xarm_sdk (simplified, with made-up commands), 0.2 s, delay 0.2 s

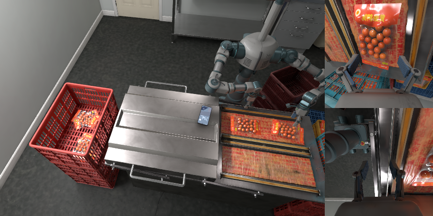R 300 6 899, -3 -1 -100, 100 1 -3, 57. L 443 326 944, 33 -7 -94, -92 18 -34, 96. Base. Camera 1385 -482 2268, -56 -10 -82, -18 98 0
right.set_servo_cartesian([300.2, 5.8, 898.5, -178.2, 0.7, 90.4])
right.set_gripper_position(500)
left.set_servo_cartesian([443.1, 325.8, 943.6, -160.3, 0.0, -101.2])
left.set_gripper_position(850)
base.move(0.0, 0.0, 0.0)

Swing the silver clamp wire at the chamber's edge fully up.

right.set_servo_cartesian([322.3, 6.4, 926.6, -181.0, 0.5, 90.4])
right.set_gripper_position(850)
left.set_servo_cartesian([442.9, 325.8, 943.6, -160.3, 0.0, -101.2])
base.move(0.1, -0.2, 0.0)
